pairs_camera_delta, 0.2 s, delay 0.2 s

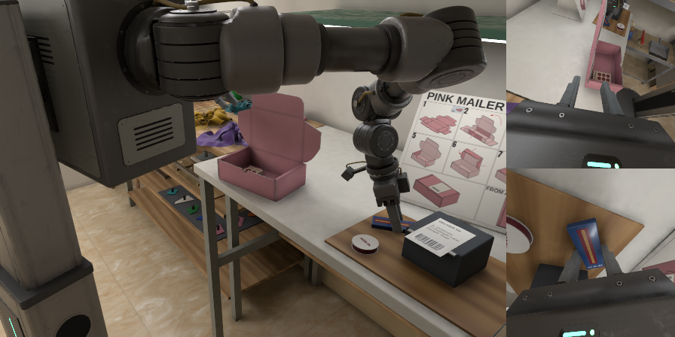R 333 123 910, 34 89 30, 33 -41 85, 39. L -76 -206 1237, 62 73 -27, -66 31 -68, 39. Base. Camera 526, -2 -91 -42

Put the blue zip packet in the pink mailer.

R: position x=-4 y=-36 z=-13 rotation rx=-0.1 ry=-0.9 rz=-0.4 grip=-3 | base forward=+0 left=+0 turn_left=+0.0
